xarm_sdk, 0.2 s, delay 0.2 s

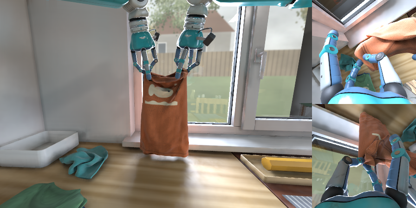R 598 -104 378, 41 7 -91, 41 88 26, 0, tips 0 -7 120, 76 0 121, 0 5 118, -75 0 122. L 610 36 378, 39 -14 -91, 8 -98 18, 0, tips 0 6 119, 76 0 122, 0 -8 121, -75 0 122. Base. Head 0 8. Camera 170 1 313, 99 0 -14, 0 -100 0
right.set_servo_cartesian([597.6, -104.2, 377.8, 164.3, 19.5, 149.7])
right.set_gripper_position(0)
right.move_thumb(0.0, -7.4, 120.3)
right.move_index(75.6, 0.0, 121.4)
right.move_middle(0.0, 5.4, 118.5)
right.move_ring(-75.5, 0.0, 122.1)
left.set_servo_cartesian([609.6, 35.7, 377.8, 168.7, -21.9, 9.1])
left.set_gripper_position(2)
left.move_thumb(0.0, 5.8, 119.4)
left.move_index(75.7, 0.0, 121.9)
left.move_middle(0.0, -7.8, 120.5)
left.move_ring(-75.5, 0.0, 121.9)
base.move(0.0, 0.0, 0.0)
head.move(0.1, 7.9)

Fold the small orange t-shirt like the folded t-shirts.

right.set_servo_cartesian([577.6, -103.6, 343.4, 164.9, 17.5, 149.9])
right.move_thumb(0.0, 16.3, 100.7)
right.move_index(75.3, 0.0, 121.6)
right.move_middle(0.0, -24.4, 89.7)
right.move_ring(-75.9, 0.0, 121.8)
left.set_servo_cartesian([588.7, 36.6, 342.8, 169.1, -20.2, 9.1])
left.set_gripper_position(0)
left.move_thumb(0.0, -16.6, 100.7)
left.move_index(76.2, 0.0, 121.2)
left.move_middle(0.0, 26.0, 86.6)
left.move_ring(-75.4, 0.0, 121.4)
head.move(0.1, 8.1)
